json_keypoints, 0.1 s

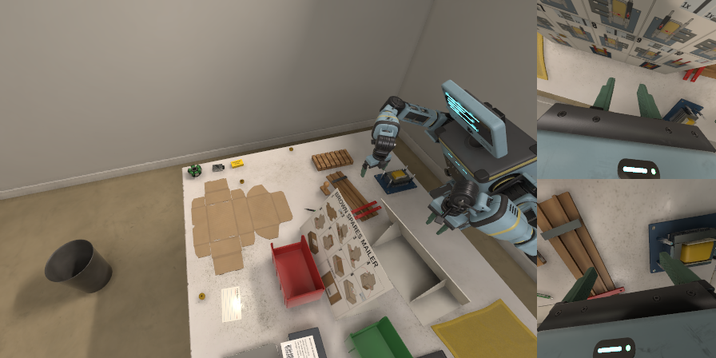R 552 -79 120, -6 -9 -99, -98 -18 8, 110. L 506 320 221, 0 -1 -100, 28 -96 1, 40. Base. Camera 1188 733 1107, -7 -65 -75, -99 15 -3
{"right": {"points": [559.8, -68.6, 239.7, 615.6, -67.7, 115.3, 488.5, -91.1, 125.6]}, "left": {"points": [506.1, 321.4, 341.3, 514.2, 291.7, 221.5, 497.7, 349.3, 221.1]}, "base": [0.0, 0.0, 0.000]}

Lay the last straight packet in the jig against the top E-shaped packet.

{"right": {"points": [614.9, -93.6, 219.6, 672.0, -86.2, 95.9, 545.3, -114.5, 104.1]}, "left": {"points": [506.3, 321.3, 341.2, 514.4, 291.6, 221.4, 497.9, 349.2, 221.0]}}
